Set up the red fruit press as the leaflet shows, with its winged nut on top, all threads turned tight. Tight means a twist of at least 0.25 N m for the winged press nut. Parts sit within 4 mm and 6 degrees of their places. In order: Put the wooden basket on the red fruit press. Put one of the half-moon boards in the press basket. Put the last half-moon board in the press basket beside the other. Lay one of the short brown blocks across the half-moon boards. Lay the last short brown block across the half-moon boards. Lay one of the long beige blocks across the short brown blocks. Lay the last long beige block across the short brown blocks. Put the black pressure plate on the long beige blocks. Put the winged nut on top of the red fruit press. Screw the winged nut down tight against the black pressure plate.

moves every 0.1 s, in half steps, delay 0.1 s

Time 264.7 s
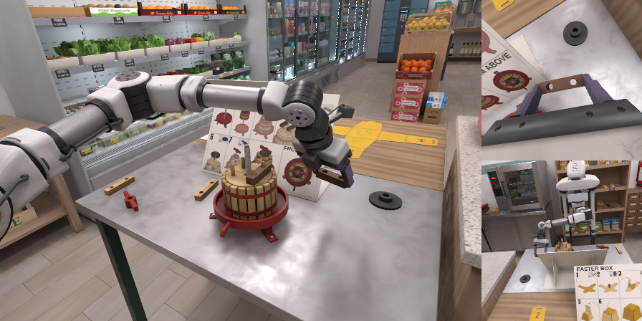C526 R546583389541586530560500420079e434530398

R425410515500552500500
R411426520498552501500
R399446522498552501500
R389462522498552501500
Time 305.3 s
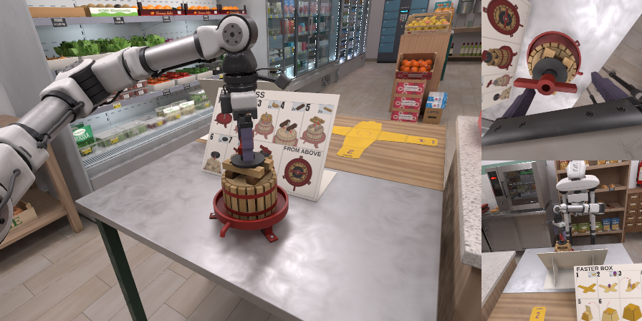C526 R498563388500600500509500400109e409524403

R554502434
R517502416
R470500420
R436500442
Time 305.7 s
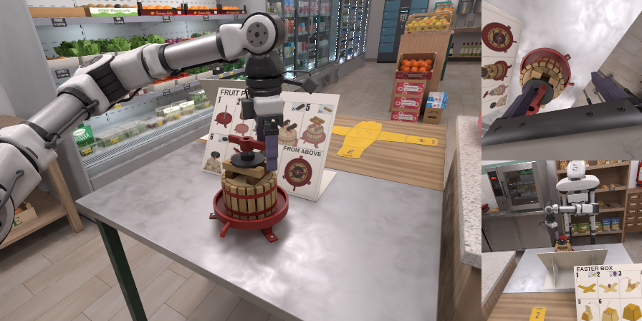C526 R506563374500600500509500400110e421523400

R416500486
R419502529
R446502566
R485502583
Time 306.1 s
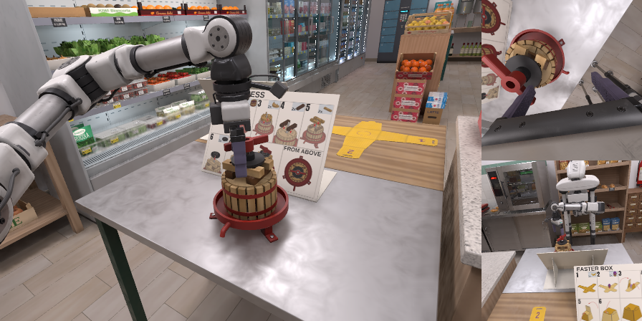C526 R491564374500600500509500400109e408522403

R530502577
R563502557
R583502515
R581502474e582502487
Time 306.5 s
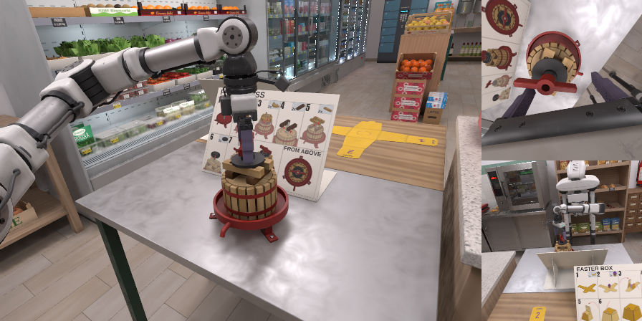C526 R498564387500600500509500400109e408524403

R554502434
R517502416
R471500422
R436500442
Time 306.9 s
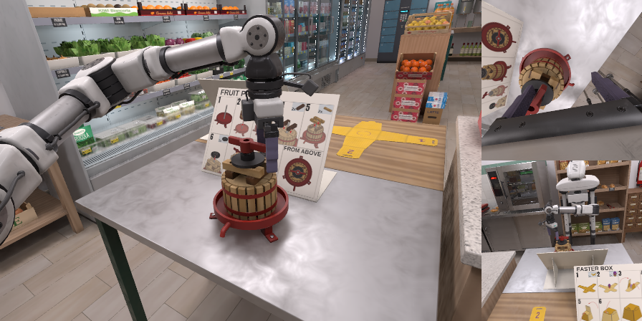C526 R506564374500600500509500400110e421524401

R416502486
R417502527
R446502566
R479502579
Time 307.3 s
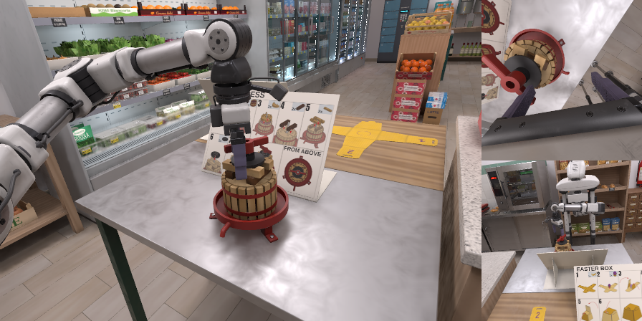C526 R491565374500600500509500400109e408524403

R498502558
R500500524
hold
R500500500
